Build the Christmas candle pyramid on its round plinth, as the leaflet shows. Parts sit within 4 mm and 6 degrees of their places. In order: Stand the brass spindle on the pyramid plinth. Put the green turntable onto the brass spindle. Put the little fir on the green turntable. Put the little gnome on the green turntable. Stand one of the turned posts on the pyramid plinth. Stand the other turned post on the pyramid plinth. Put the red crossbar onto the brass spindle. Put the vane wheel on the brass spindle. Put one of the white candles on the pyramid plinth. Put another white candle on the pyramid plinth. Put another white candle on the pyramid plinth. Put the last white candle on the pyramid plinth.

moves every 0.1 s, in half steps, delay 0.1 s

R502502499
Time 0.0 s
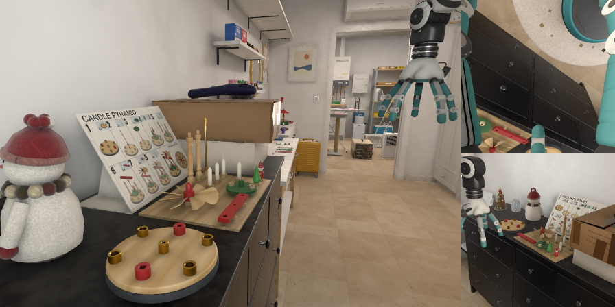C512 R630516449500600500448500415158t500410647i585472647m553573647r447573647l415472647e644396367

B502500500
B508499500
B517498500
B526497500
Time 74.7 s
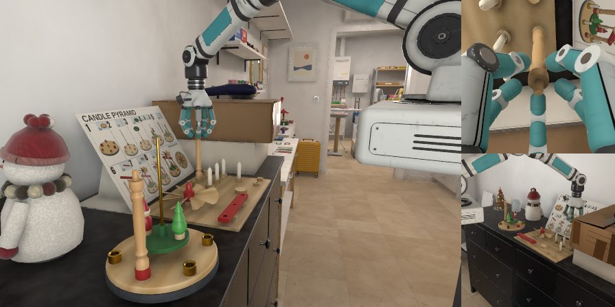C512 R474538497500600500482500598036t500474646i525492646m516521647r485521647l475492647e541434432

hold
hold
hold
R503502500
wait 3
R504500499t500503500i497501500m497497500r502497500l504501500
Rt500505500i496501500m496495500r503496500l505502500
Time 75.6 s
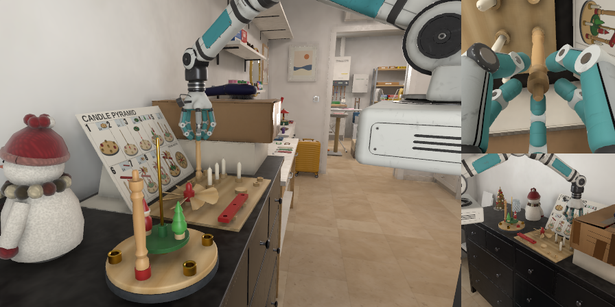C512 R474538497500600500482500598036t500474646i525492646m515521647r485521647l475492647e541434432

Ri496501500r503496500l505502500
Rt500505500i496501500m496495499r503495499l505502499
Rt500505500i496501500m496495499r503495499l505502499
Ri496501500m497495500r503496500l505501500
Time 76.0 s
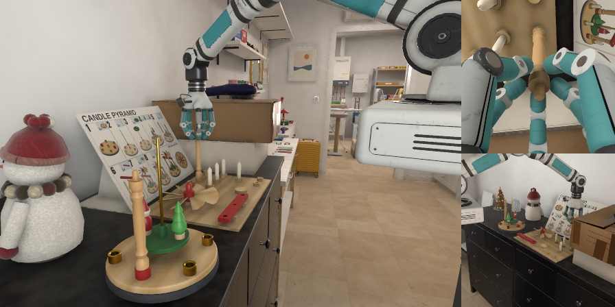C512 R474538497500600500482500598024t500480646i520493646m511516647r488516647l481494647e541434432

Rt500505500i495502500m497496500r503497500l504501500
Rt500499500i495502500m500500499r501499500l500499500
Rt500499500i495502500m500500499r500501500
Rt500505497i496501497m495494496r504495497l506502497
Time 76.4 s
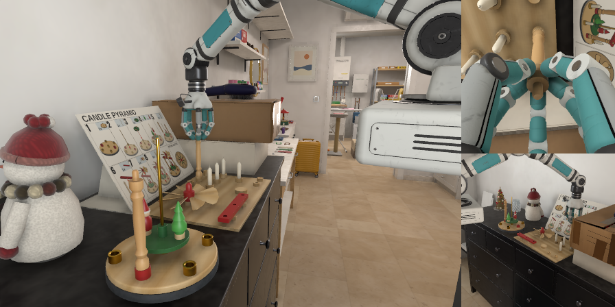C512 R474538497500600500482500598020t500482647i516495647m510514647r489514647l483494647e541434432

Rt500512495i487504492m490486492r509488492l516505492
Rt500514493i484505489m488484489r512484489l519506489
R503494500
R503484500t500513493m488485489l518506489
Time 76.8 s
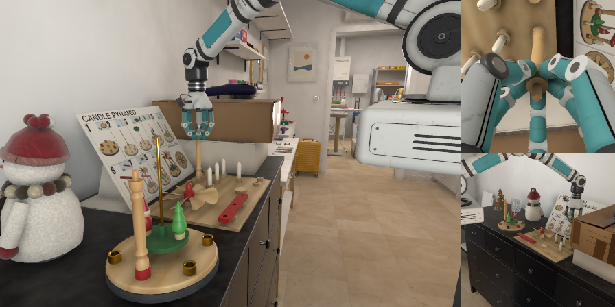C512 R474538497500600500482500598016t500483646i515495646m509512646r490513646l484495646e541434432

R502474499i484506490l519506489
R502472493m487484489r511485489
R500474479t500514492m487484488r512484488l520505488
R499476456i483506489
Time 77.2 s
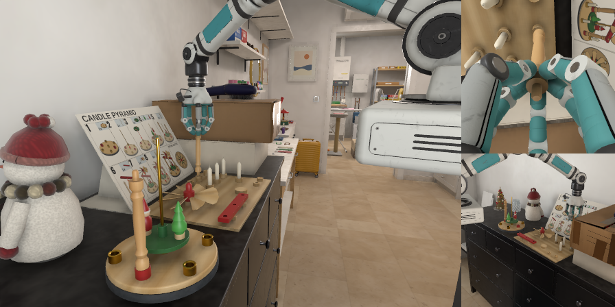C512 R474533496500600500482500598016t500484646i514495646m509512646r490513646l484495646e542430430

R497472432m486483487r512483488l521505488
R497468410t500515492l521506487
R498462399i482506488m486482486r513483487
R500462395t500516491i481507487m485482485r513482486l523506485
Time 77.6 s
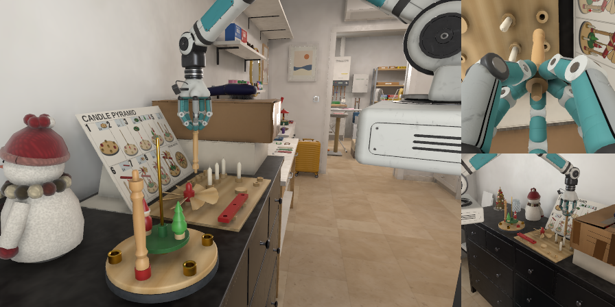C512 R473526480500600500482500598016t500484646i514495646m509512646r490513646l484495646e545419420

R501464394t500517490i480507486m484480483r514481485l524507484
R506468393
R510472392i480507487
R512478390498500501500l525506484
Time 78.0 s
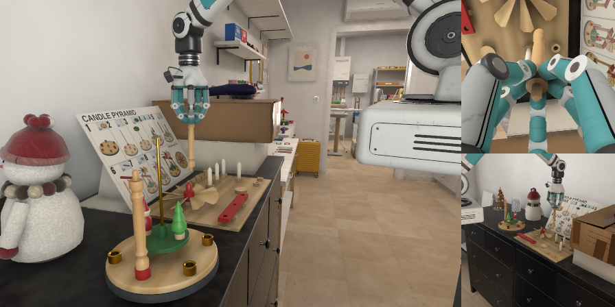C512 R473519457500600501482499598015t500484646i514495646m509511646r490513646l484495646e550408407

R510488389
R510498389
R509508390
R509516390
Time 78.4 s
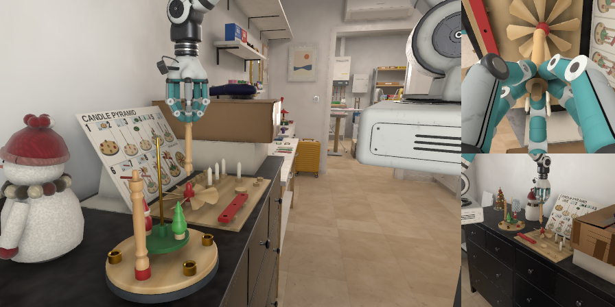C512 R474517433499600501482499598015t500484646i514495646m509511646r490513646l484495646e556402396

R507522391
R506528393499500498500
R503530395
R501532402i481507488m483481483
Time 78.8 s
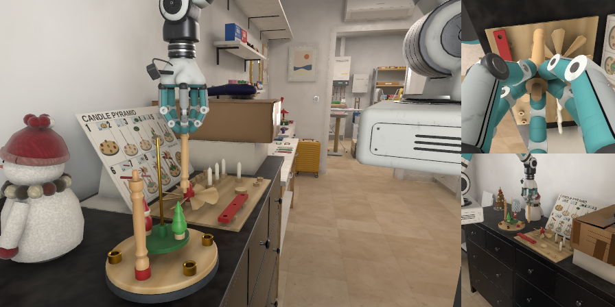C512 R475522409500600501482499598015t500484646i514495646m509511646r490513646l484495646e556401388

R501530418
R501524436
R502516459
hold
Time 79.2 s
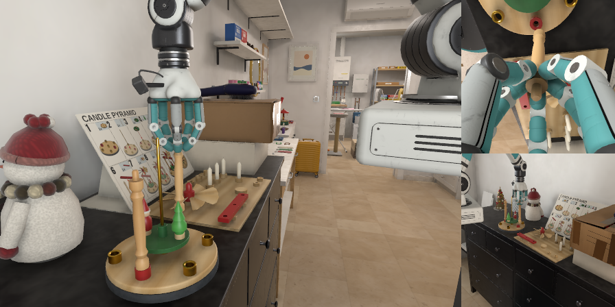C512 R474527392500600501482499598015t500484646i514495646m509512646r490513646l484495646e553402384

hold
hold
hold
R503500500
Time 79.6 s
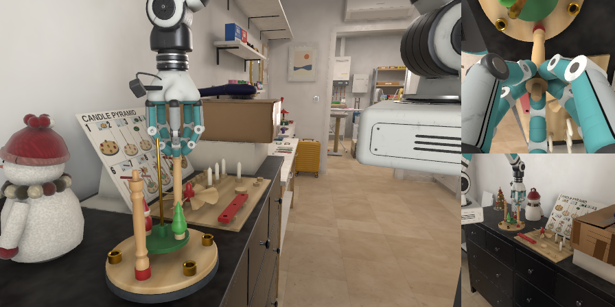C512 R474528392500600500482500598015t500484646i514495646m509512646r490513646l484495646e553402384

hold
R503498500
hold
Ri482507489r515481485
hold
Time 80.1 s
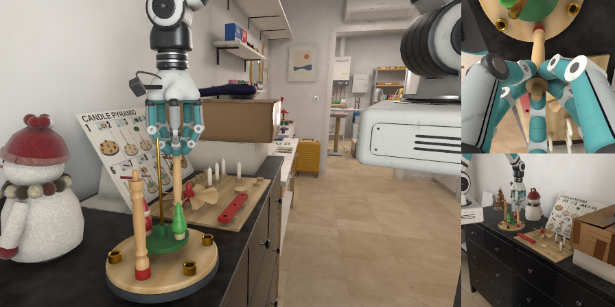C512 R474527391500600500482500598015t500484646i514495646m509512646r490513646l484495646e553402384

R503502503
R501506504499500498500
R499510508499500496500
R500510506
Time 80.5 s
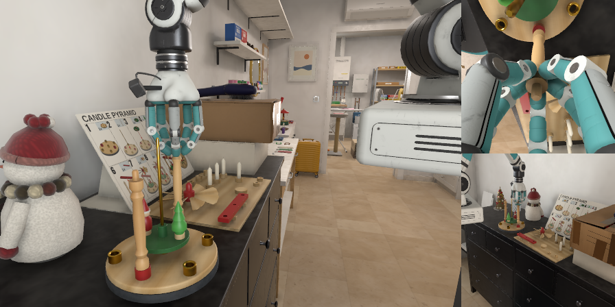C512 R474528392502600500482501598015t500484646i514495646m509512646r490513646l484495646e552403384

R501508502
R504508499
R506510500t500518489l526506483
R504514502
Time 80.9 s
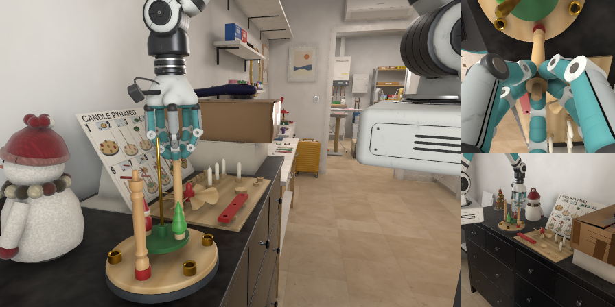C512 R474530392502600500482501598015t500484646i514495646m509512646r490513646l484495646e551403384

R501516502
R501516502
R503514500
R506510500
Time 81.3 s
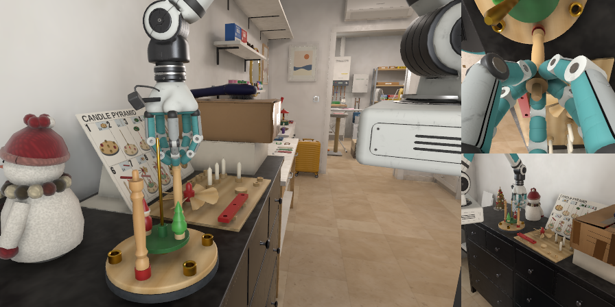C512 R474533393502600500482501598015t500484646i514495646m509512646r490513646l484495646e549405385

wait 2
Ri483506489m482480482
Rt500516491i488505493m485484486r512485489l520504488
Rt500506497i499501499m490490492r508491494l508500497
Rt500480506i531491507m509516506r489516506l470489508
Rt500448506i571477501m532545506r471541506l425476498
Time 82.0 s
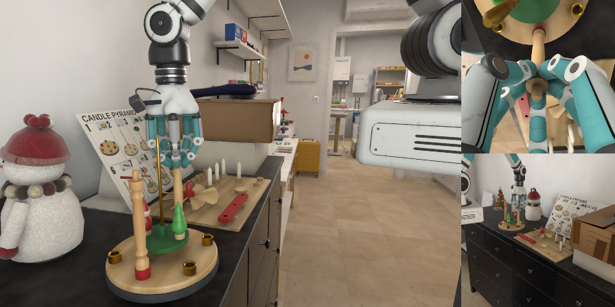C512 R474534392502600500482501598016t500483647i515495647m509512646r490513646l484494647e549405385

Rt500433501i588471488m538553503r459556501l407471483
Rt500446495m534545497r468543497
Rt500472494i535488482m520527493r480527494
Rt500490496i514495490m511515494r491513495l487496490
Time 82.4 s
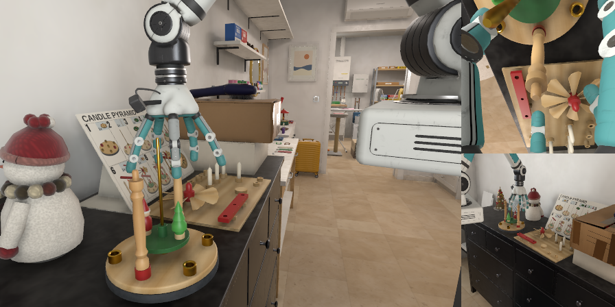C512 R474534393502600500482501598143t500417649i600468640m545562651r454563650l396466637e549405385

Rt500495498i508497493r495507497l494498495
Ri508498493
hold
R503498500t500505500i504499496m499498500r501499500
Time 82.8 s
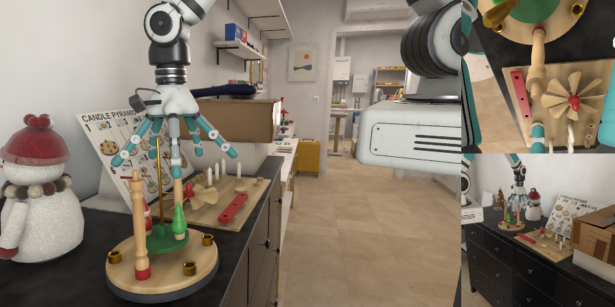C512 R474534393502600500482501598158t500410646i609465633m552572646r447572647l388463630e549405385

R503482500t500511500m497495500r503496500
R504464502t500513500m495492500r505493500
R507456505500498500500t500511500m494492500r506492500
R514460507500494500500t500507500m494491500r506492500
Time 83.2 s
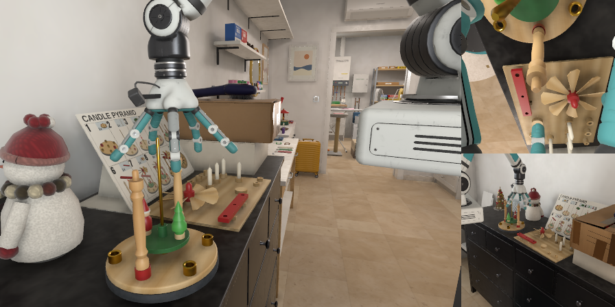C512 R474529393502600500482501598146t500421647i609465633m548566647r451567647l388464630e552402384

R530466519499486498500t500505500m494491500r506491500
R549470532499480498500t500504500m493491500r506491500
R563480546499472498500t500505500m493491500r506491500
R571492552498466501500t500506500m493491500r507491500
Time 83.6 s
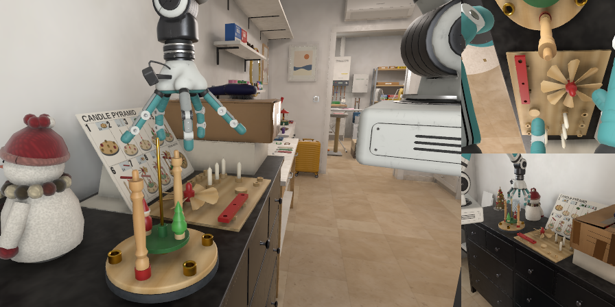C512 R481521398502600499470501595125t500428647i609465633m541556647r459557647l388464630e562398386

R569508557500466500500t500507500m493490500r507491500
R564522553499466498500t500507500m493490500r507491500
R554534551499464498500t500508500m493490500r507491500
R548542551500464500500t500508500m493490500r507491500
